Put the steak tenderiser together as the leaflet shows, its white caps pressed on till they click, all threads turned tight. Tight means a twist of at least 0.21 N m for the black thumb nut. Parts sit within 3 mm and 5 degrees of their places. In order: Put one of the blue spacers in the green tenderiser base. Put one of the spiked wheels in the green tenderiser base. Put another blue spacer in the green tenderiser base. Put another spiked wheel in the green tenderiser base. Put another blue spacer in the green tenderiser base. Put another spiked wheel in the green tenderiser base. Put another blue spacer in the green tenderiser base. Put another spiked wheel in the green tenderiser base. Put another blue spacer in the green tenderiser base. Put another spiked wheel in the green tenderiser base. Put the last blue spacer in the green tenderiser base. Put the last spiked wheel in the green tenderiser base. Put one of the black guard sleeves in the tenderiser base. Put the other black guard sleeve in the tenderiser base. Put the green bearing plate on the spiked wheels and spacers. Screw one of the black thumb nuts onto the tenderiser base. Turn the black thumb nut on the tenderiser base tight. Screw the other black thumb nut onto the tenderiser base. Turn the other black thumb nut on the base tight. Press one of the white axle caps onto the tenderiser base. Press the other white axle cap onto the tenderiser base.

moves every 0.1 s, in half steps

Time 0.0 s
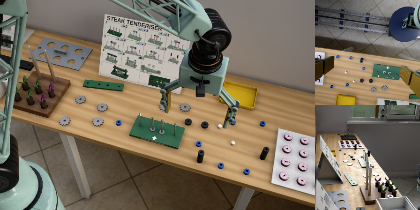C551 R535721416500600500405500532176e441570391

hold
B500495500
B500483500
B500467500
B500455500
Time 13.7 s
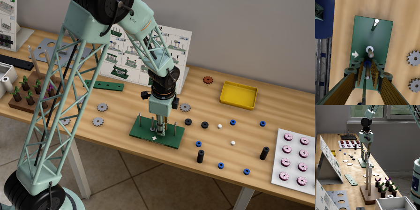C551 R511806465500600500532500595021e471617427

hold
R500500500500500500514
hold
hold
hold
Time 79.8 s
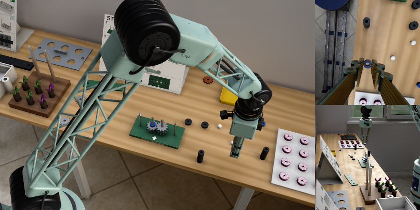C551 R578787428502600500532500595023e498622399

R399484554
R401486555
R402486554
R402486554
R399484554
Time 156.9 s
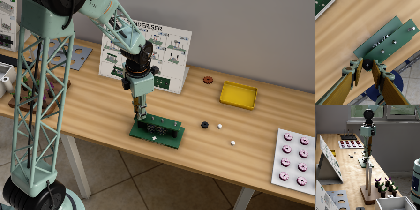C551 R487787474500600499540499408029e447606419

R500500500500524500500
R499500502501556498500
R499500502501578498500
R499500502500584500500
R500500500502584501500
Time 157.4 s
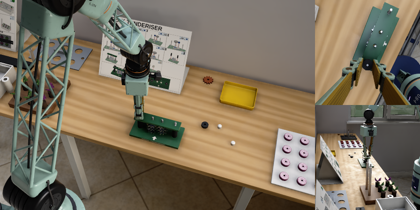C551 R487787474500600499485499401029e447605419

R500500500502584501500
R500500500500582500500
R499500502500582500500
R499500502500582500500
R500500500500584500500
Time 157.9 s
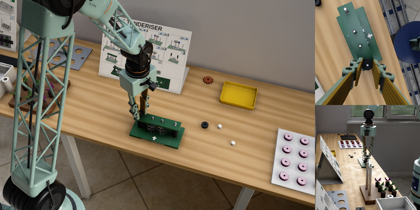C551 R487787474500600499421500438029e447606419

R500500500500584500500
R500500500502584501500
R499500502500582500500
R499500502500582500500
R499500502500582500500
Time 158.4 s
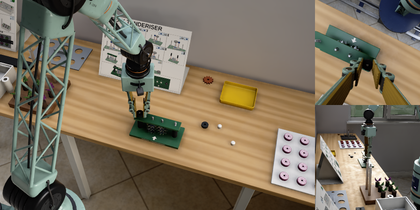C551 R487787474500600499400500502029e447606419

R500500500501582498500
R500500500501582498500
R500500500501584498500
R499500502500584500500
R499500502500582500500
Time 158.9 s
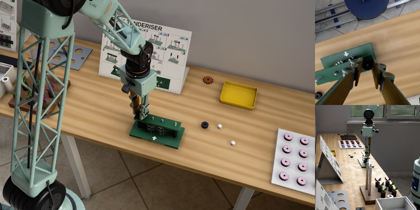C551 R487787474500600500434500575029e447606419

R499500502500582500500
R499500502500582500500
R499500502500584500500
R499500502500584500500
R499500502500582500500
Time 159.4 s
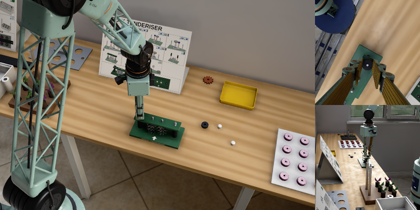C551 R488787474500600500496500600029e447606419

R499500502500582500500
R499500502500582500500
R499500502500584500500
R499500502500584500500
R499500502500582500500
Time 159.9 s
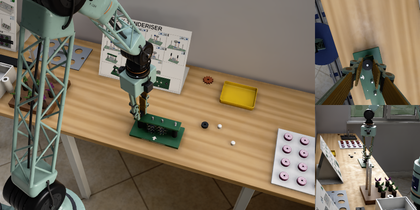C551 R487787474500600500571500570029e447605419

R499500502500582500500
R499500502500582500500
R499500502500584500500
R499500502500584500500
R499500502500582500500
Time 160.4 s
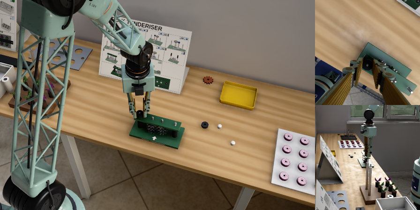C551 R487787474500600500600500502029e447605419

R499500502500582500500
R499500502500570500500
R499500502500540500500
hold
hold
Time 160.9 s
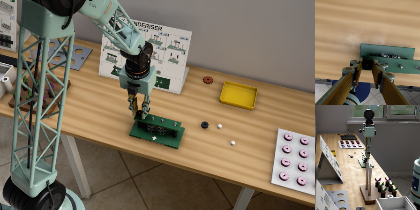C551 R487787474500600500593500463029e447605419

R499500502500498500513
R499500502500492500500
R499500502500464500500
R499500502500432500500
R500500500500418500500
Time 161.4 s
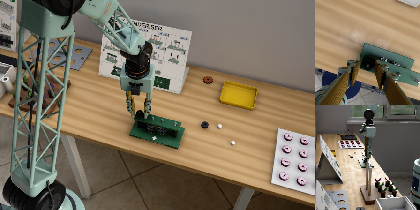C551 R487787474500600500600500494042e447605419

R500500500500416500500
R501500498500416500500
R500500500500416500500
R500500500500418500500
R500500500500418500500
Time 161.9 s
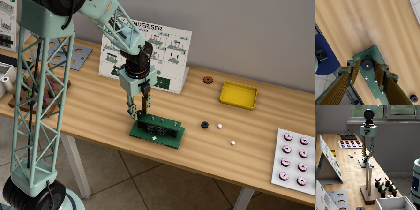C551 R487787474500600500576500564042e447605419

R500500500500418500500
R500500500500416500500
R500500500500418500500
R500500500500418500500
R500500500500418500500
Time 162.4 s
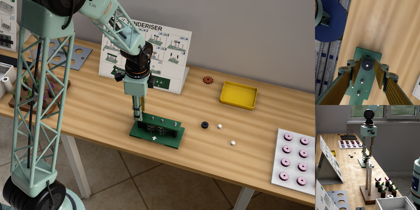C551 R487787474500600500511500599042e447605419

R500500500500416500500
R500500500500418500500
R500500500500418500500
R500500500500418500500
R500500500500416500500
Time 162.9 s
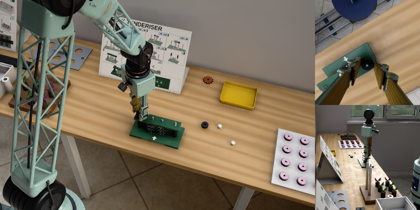C551 R487787474500600500440499580042e447605419

R500500500500418500500
R500500500500418500500
R500500500500418500500
R500500500500416500500
R500500500500416500500
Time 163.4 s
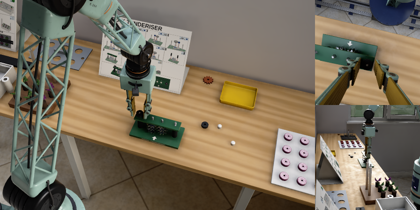C551 R487787474499600500401499517042e447606419

R500500500501418498500
R500500500501418498500
R501500498500418500500
R502500501500418500500
R500500500500418500500
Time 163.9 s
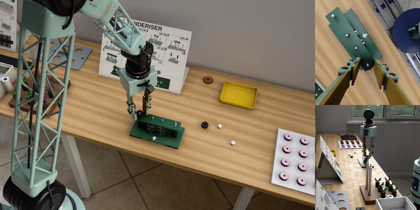C551 R487787474500600500416500445042e447606419

R500500500500418500500
R500500500500416500500
R500500500500418500500
R500500500500418500500
R500500500500418500500
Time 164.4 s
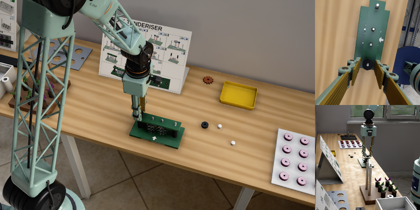C551 R487787474500600500477500403042e447606419

R500500500500416500500
R500500500501418498500
R500500500500420500500
R500500500500442500500
R500500500500472500500
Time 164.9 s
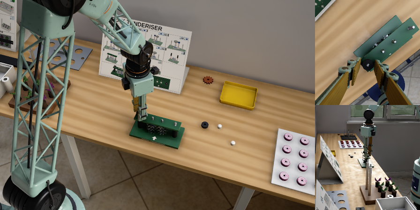C551 R487787474500600500538500407042e447606419

hold
hold
R500500500500502500460
R500500500500502500460
R500500500500502500460
R500500500500500500460
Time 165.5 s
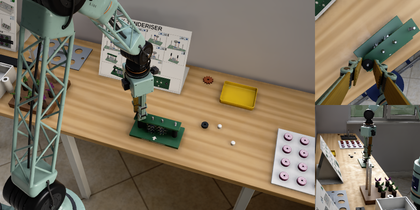C551 R487787474500600500540500408030e447606419

hold
hold
R502500501500502500500
R502500501500524500500
R502500501500556500500
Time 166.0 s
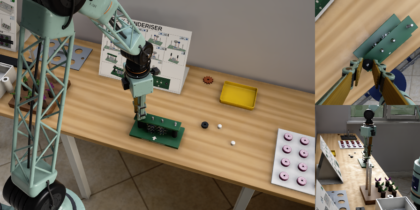C551 R487787474500600500529500404029e447606419

R500500503500578500500
R499500502500584500500
R500500500500584500500
R500500500500584500500
R500500500500584500500
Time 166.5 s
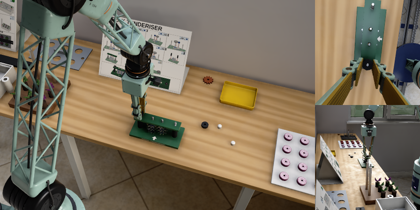C551 R487787474500600500456500410029e447606419

R500500500500582500500
R500500500500582500500
R500500500500582500500
R500500500500584500500
R500500500500584500500
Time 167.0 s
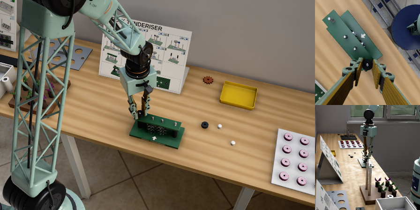C551 R487787474500600500406500465029e447606419

R500500500500582500500
R500500500500582500500
R500500500500582500500
R500500500500584500500
R500500500500582500500
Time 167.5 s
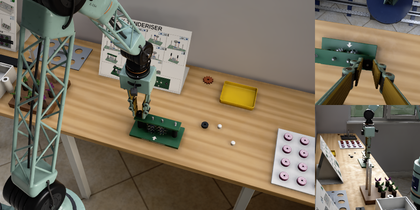C551 R487787474500600500405500532029e447606419

R500500500500582500500
R500500500500582500500
R499500502500584500500
R499500502500584500500
R499500502500582500500
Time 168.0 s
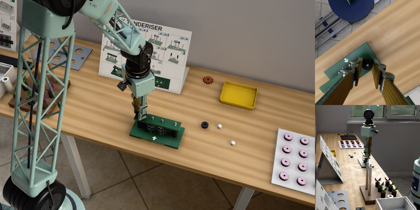C551 R488787474500600500460500591029e447606419

R499500502500582500500
R499500502500584500500
R499500502500584500500
R499500502500582500500
R499500502500582500500
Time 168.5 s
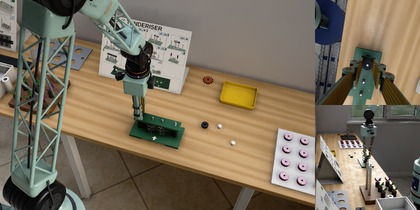C551 R488787474500600500526500597029e447606419

R499500502500582500500
R499500502500584500500
R499500502500584500500
R499500502500582500500
R499500502500582500500
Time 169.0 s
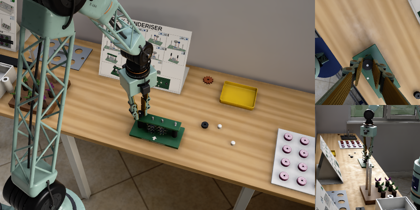C551 R488787474500600500589500546029e447606419

R499500502500582500500
R499500502500584500500
R499500502500584500500
R499500502500582500500
R499500502500570500500
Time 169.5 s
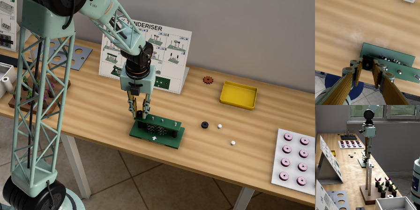C551 R487787473500600500598500480029e447606419

R499500502500540500500
hold
hold
R500500503500498500513
R500500503500490500500
R500500503500462500500
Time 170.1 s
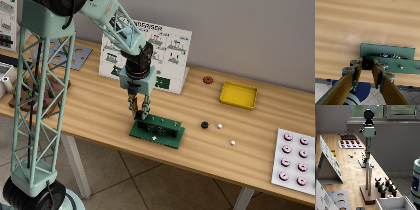C551 R487787474500600500594500465029e448606419

R500500503500432500500
R500500500500418500500
R500500500500416500500
R500500500500416500500
R500500500500416500500
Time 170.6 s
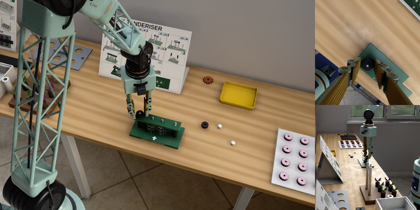C551 R487787474500600500595500532042e447606420

R500500500500418500500
R500500500500418500500
R500500500500418500500
R500500500500418500500
R500500500500418500500
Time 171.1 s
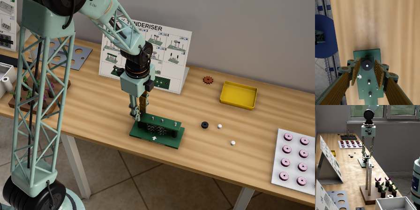C551 R487787474500600500547500588042e447606420

R500500500500418500500
R500500500500418500500
R500500500500416500500
R500500500500416500500
R500500500500418500500
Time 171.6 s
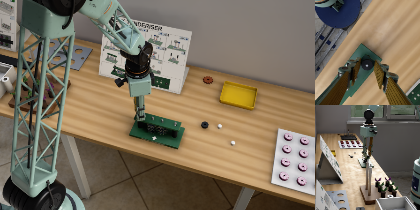C551 R487787474500600500474500596042e447606420

R500500500500418500500
R500500500500418500500
R500500500500418500500
R500500500500418500500
R501500498500416500500
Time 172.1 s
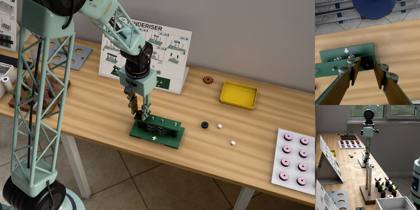C551 R487787474500600500415500552042e447606419

R500500500500416500500
R498500499500418500500
R500500500500418500500
R500500500500418500500
R500500500500418500500
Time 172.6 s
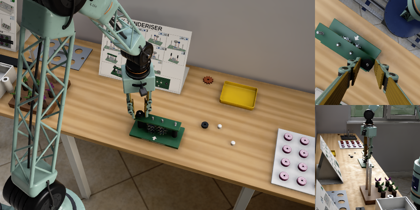C551 R487787474500600500402500480042e448606419

R500500500500418500500
R500500500500416500500
R500500500500418500500
R500500500500418500500
R500500500500418500500
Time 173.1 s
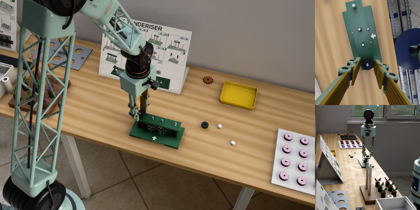C551 R487787474500600500443500418042e448606420

R500500500500418500500
R500500500501416498500
R500500500501416498500
R500500500500418500500
R500500500500418500500
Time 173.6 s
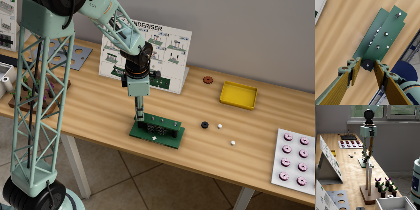C551 R487787474500600500507500400042e447606419

R500500500500442500500
R500500500500474500500
hold
hold
R500500500500502500460
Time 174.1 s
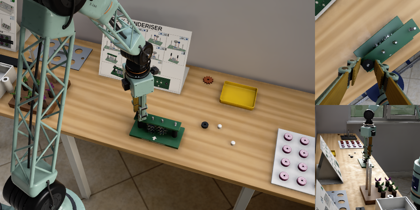C551 R487787474500600500540500408042e447606420

R500500500500500500460
R500500500500500500460
R500500500500500500461
hold
hold
R500500500500502500500
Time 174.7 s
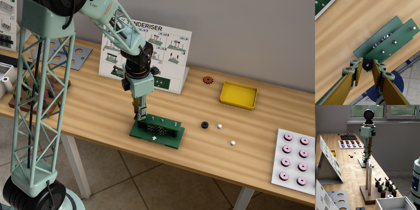C551 R487787474500600500540500408029e447606420

R499500502500524500500
R499500502500556500500
R499500502500578500500
R500500500500584500500
R500500500500584500500
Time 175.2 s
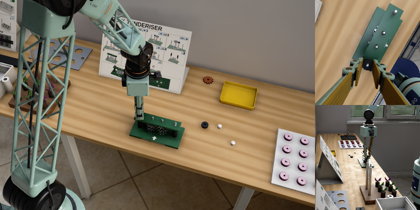C551 R487787474500600500492500400028e448606420

R500500500500584500500
R499500502500584500500
R499500502500582500500
R500500500500582500500
R500500500500584500500
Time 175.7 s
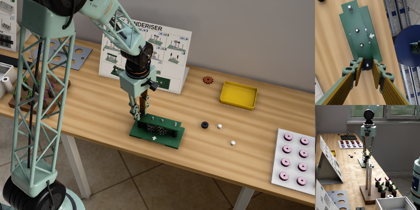C551 R487787474500600500426500433028e448606420

R500500500500584500500
R500500500500582500500
R500500500500582500500
R500500500500584500500
R499500502500584500500
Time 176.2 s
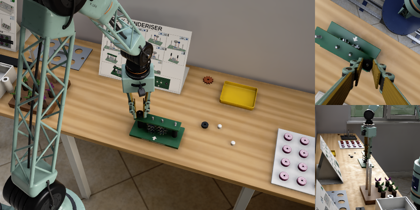C551 R487787474500600500400500502028e448606420

R499500502500582500500
R500500500500582500500
R500500500500582500500
R500500500500584500500
R499500502500584500500
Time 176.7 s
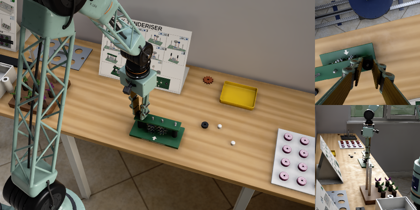C551 R487787474500600500428500570028e448606420

R499500502500584500500
R499500502500582500500
R499500502500582500500
R499500502500582500500
R499500502500584500500
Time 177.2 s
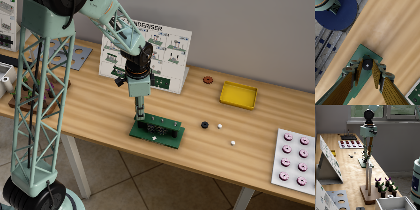C551 R488787474500600500496500600028e448606420

R499500502500582500500
R499500502500582500500
R499500502500582500500
R499500502500584500500
R499500502500584500500
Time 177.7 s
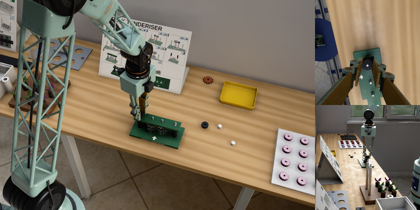C551 R487787474500600500566500575028e448606420

R499500502500582500500
R499500502500582500500
R499500502500582500500
R499500502500582500500
R499500502500584500500
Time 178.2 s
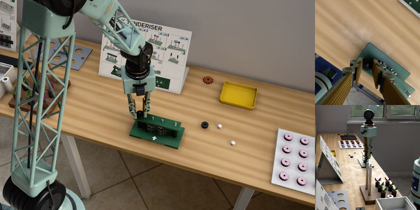C551 R487787474500600500599500510028e448606420

R499500502500584500500
R499500502500570500500
R499500502500538500500
R499500502500512500500
hold
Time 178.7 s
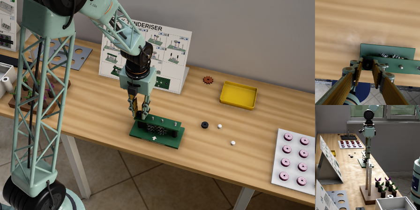C551 R487788474500600500593500463028e448606420

hold
R499500502500498500513
R499500502500492500500
R499500502500462500500
R500500500500432500500
